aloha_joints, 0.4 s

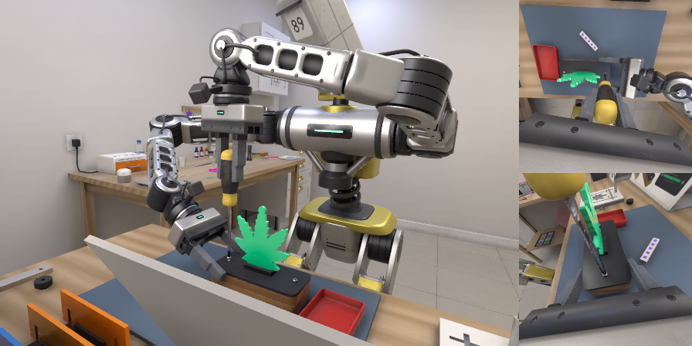R joints 86 48 -112 99 -26 36 -90, 427 -50 44, -4 86 -50, 100 5 0, 76. L joints 103 1 -81 75 100 -102 -112, 426 -60 214, 1 0 -100, -14 -99 0, 29. Torso joints 294. Base. Camera 839 275 314, -82 -54 -18, -55 83 3
[1.804, 0.021, -1.418, 1.314, 1.752, -1.776, -1.956, 0.26, 1.505, 0.831, -1.949, 1.730, -0.453, 0.620, -1.563, 0.69, 0.294, 0.000, 0.000, 0.000]

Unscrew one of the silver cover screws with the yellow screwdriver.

[1.839, 0.023, -1.477, 1.314, 1.798, -1.728, -0.998, 0.17, 1.498, 0.833, -1.944, 1.729, -0.448, 0.621, -1.570, 0.60, 0.294, 0.000, 0.000, 0.000]
